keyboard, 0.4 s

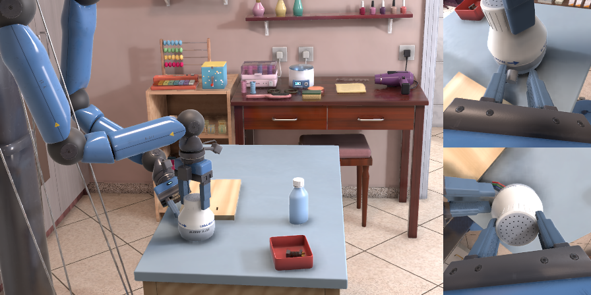R -104 728 1647, 0 100 0, 80 0 -60, 60. L -131 796 1709, 46 50 -73, -88 35 -32, 36. Base. Camera 830, -1 33 94, 100 4 0

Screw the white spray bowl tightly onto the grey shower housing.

R> x12 L> a15 r28 w24 x1
